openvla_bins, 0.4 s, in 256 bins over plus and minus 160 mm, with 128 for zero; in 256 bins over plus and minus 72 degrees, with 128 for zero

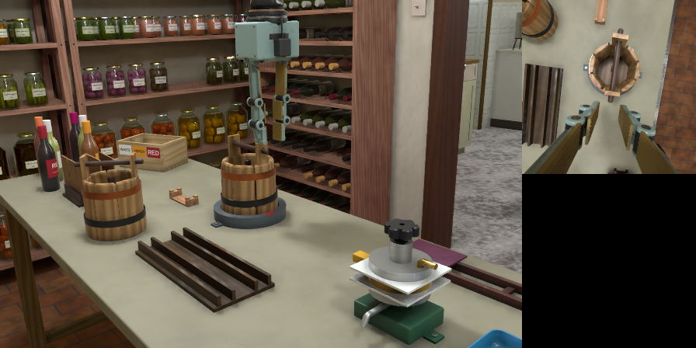R 20 -97 1152, 3 96 29, 79 -20 58, 41. Base. Camera 1243, -4 -96 -28

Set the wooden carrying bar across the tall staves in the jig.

138 77 96 128 128 128 101 128 128 128
